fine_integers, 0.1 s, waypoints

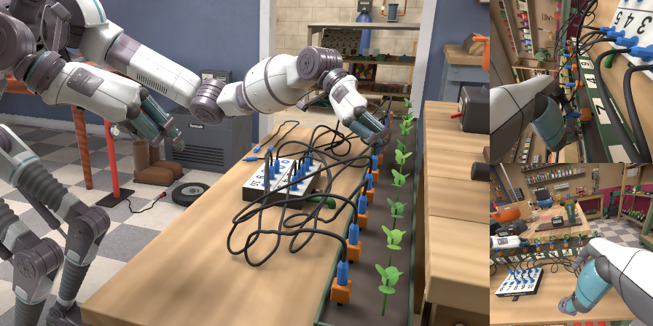R 702 -296 196, 17 62 -76, 97 -25 1, 50, tips 21 9 154, 21 106 155, 9 55 93. L 1044 46 112, 76 4 -65, -16 98 -14, 1, tips 24 -41 133, 27 -70 135, 9 -54 93. Base. Camera 1085 -856 409, -35 86 -37, 93 37 0
70202,-29628,19609,-20647,-16027,-7669,5045,2139,941,15363,2144,10598,15481,859,5453,9288,104388,4608,11217,-2590,22582,-697,123,2423,-4057,13327,2718,-7011,13541,889,-5431,9266,0,0,0

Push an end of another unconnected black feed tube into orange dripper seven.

70198,-29641,19549,-20633,-16090,-7649,5072,2192,896,15317,2149,10594,15484,861,5461,9228,104380,4534,11157,-2645,22606,-734,0,2823,-6857,11827,3218,-4711,11941,889,-5331,8866,42,-24,2
